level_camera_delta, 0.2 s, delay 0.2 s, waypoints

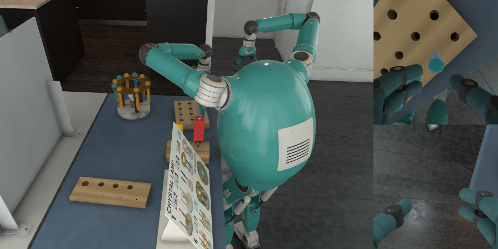R 326 717 1444, 0 100 0, -99 0 -16, 58, tips 0 -38 145, 12 37 147, -12 36 147. L 94 799 1337, -1 100 0, 69 0 72, 33, tips 0 26 146, 12 -24 146, -12 -24 147. Base. Camera 933, 1 60 80, 100 -2 0

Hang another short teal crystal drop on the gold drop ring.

R500500500500500500499t500500500i500500500m500500500 L499523506500500500499t500500500i500501500m500501500 B500500500
